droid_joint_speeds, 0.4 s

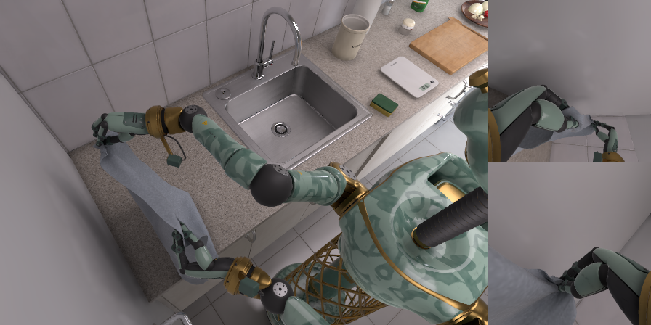R joints 129 4 -82 90 -40 54 83, 451 -535 1337, 61 -40 -68, 57 -38 73, 0, tips 12 32 105, 18 39 104, 3 39 105. L joints 109 -11 80 72 9 17 53, 417 -276 1335, -6 -94 33, -81 24 53, 0, tips 10 -36 104, 18 -38 104, 4 -42 106. Torso joints 831. Camera 453 -81 1867, -35 -39 -85, -80 60 5

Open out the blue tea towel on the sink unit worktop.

[-0.11, -0.02, 0.06, 0.00, 0.82, 0.16, -0.44, 1.00, 0.000, 0.000, 0.000, 0.000, 0.000, 0.000, 0.000, 0.000, 0.000, 0.41, -0.10, -0.20, -0.31, 0.02, -0.05, -0.18, 1.00, 0.000, 0.000, 0.000, 0.000, 0.000, 0.000, 0.000, 0.000, 0.000, 0.000]
